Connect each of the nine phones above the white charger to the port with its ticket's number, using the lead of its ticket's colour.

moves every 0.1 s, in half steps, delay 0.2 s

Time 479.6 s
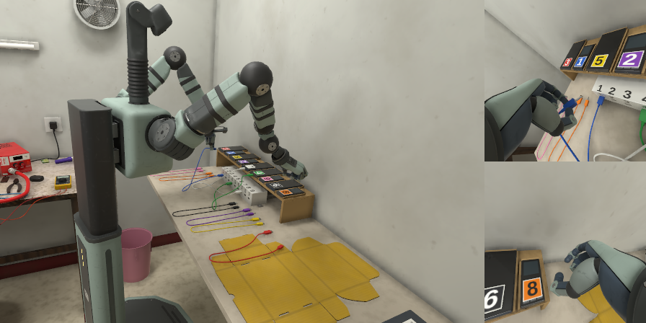C520 R562614527513587548596500473014t514521590i514558592m506536562r492534555e512522469 L476620615510599504504503400002t514472591i515452592m506463553r492464547e436517578

L478496554503464503500
L478496554503466503500
L478500554500466504500
L479508552500466504500
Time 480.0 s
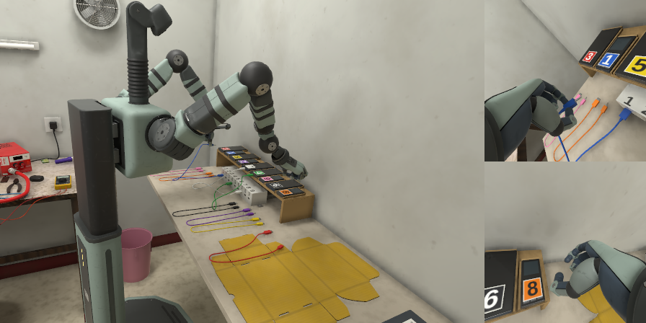C520 R562614527513587548596500473014t514521590i514558592m506536562r492534555e512522469 L471619627505600507531505405002t514472591i515452592m506463553r492464547e437520581

L487526549500472504500
L499546541501480503500
L518558532500488500500
L537560525t502484491
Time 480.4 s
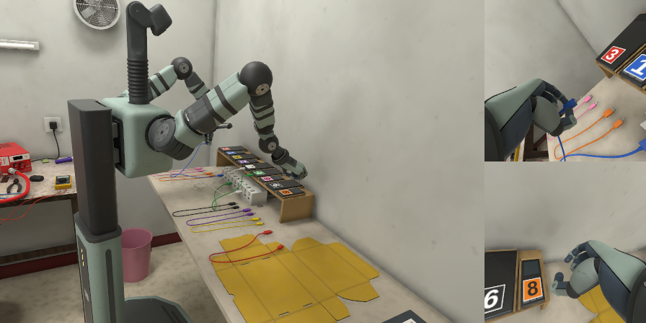C520 R561614527514587548596500473014t514521590i514558592m506536562r492534555e512522469 L468623638500600507552507415002t514472591i515452592m506463553r492464547e441527586

L541548521
L538534517
L527522514
L516514509
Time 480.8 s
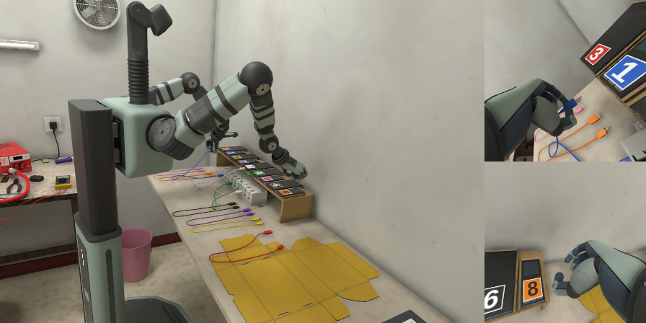C520 R562615527513587548596500473014t514521590i514558592m506536562r492534555e512522469 L476635644499600507555507417002t514472591i515452592m506463553r492464547e449541589

L506506505
hold
hold
hold
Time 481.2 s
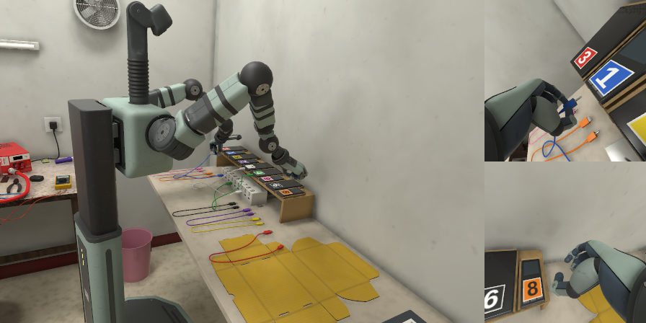C520 R562614527513587548596500473014t514521590i514558592m506536562r492534555e512522469 L479638646499600508555507417002t514472591i515452592m506463553r492464547e452548589

hold
hold
L495500502
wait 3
L500498500
